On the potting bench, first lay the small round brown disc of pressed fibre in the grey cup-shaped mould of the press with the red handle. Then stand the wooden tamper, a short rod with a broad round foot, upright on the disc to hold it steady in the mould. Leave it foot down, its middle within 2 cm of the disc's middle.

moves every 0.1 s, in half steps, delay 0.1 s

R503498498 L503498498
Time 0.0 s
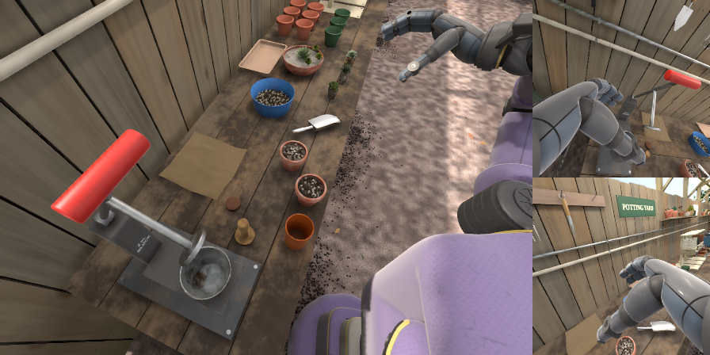C557 R560557357417556504490478597083t517489604i526592607m507592607e652588357 L479558240515554583599486491082t517511604i526408607m507408607e506590153

R498504497500498500500
R489514498501496497500
R476528496501492494500
R463546495502486492500
R452562495504482488500
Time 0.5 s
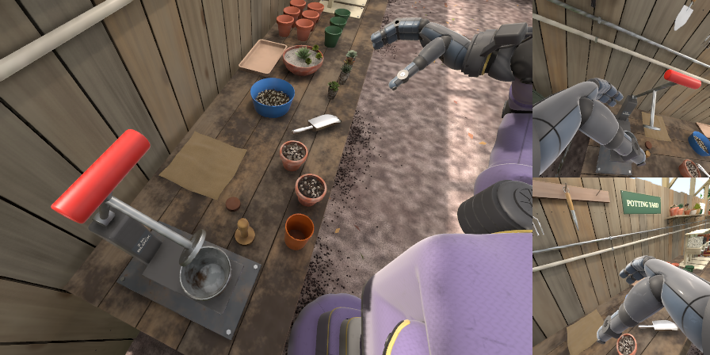C557 R556562357419558501485478596083t517489604i526592607m507592607e652589357 L479558240515554583599485491082t517511604i526408607m507408607e506590153

R441572497503478486500
R436578496503476486500
R435582494505478485500
R438584492506478487500
R438584492504478488500
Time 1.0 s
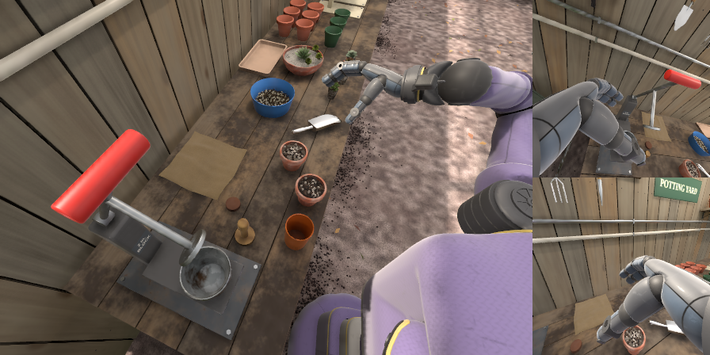C557 R539584356429569488463477590083t517489604i526592607m507592607e649589359 L479558240515554583599486491082t517511604i526408607m507408607e506590153

R436582493503478486500
R435580494505478485500
R433580495505478485500
R435582494505478485500
R435580494503478486500
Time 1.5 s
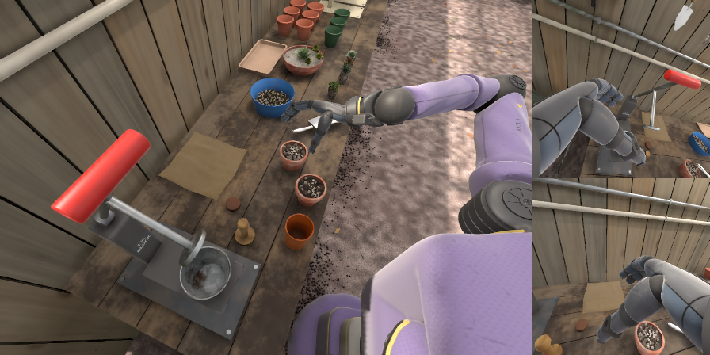C557 R521608354442578477442480579083t517489604i526592607m507592607e636587366 L479558240515554583599486491082t517511604i526408607m507408607e506589153

R435580494503476486500
R433580495506476487500
R433582495506478487500
R435582494503480486500
R435582494503478486500
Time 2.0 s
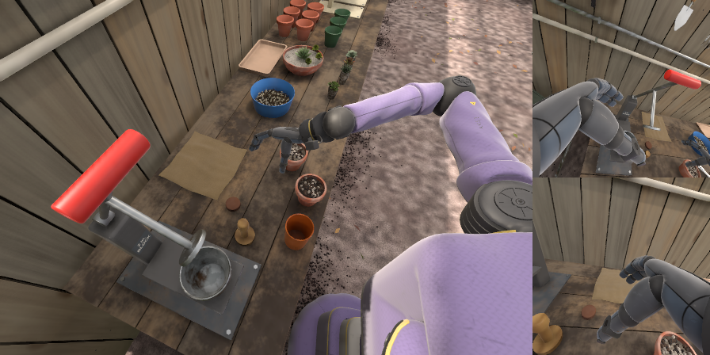C557 R503632353460586470424487563083t517489604i526592607m507592607e615593371 L479558240515554583599486491082t517511604i526408607m507408607e506589153

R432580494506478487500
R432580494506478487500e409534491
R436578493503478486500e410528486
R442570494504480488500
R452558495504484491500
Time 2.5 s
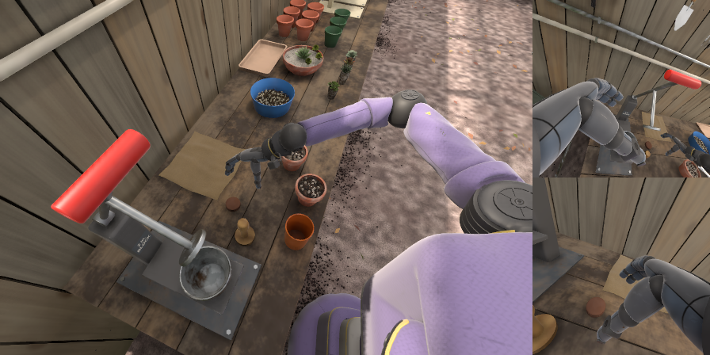C557 R485656351479592466411497545083t517489604i526592607m507592607e592602370 L479558240515554583599486491082t517511604i526408607m507408607e506589153

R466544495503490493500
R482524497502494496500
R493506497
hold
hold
